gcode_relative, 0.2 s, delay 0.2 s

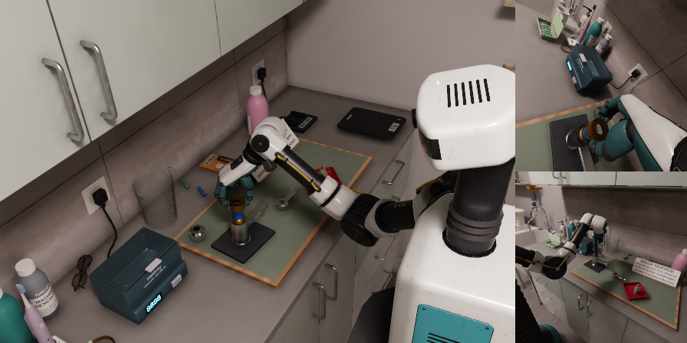R 568 -326 160, 0 0 -100, 83 56 0, 33, tips 15 20 124, 24 69 126, 6 68 125, -10 42 56, -22 41 51. Base. Camera -9 564 1022, 40 -71 -59, -89 -45 -7

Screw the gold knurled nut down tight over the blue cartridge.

G91 G1 X1.1 Y0.0 Z-9.3 A0.0 B0.0 C0.0 S18.9
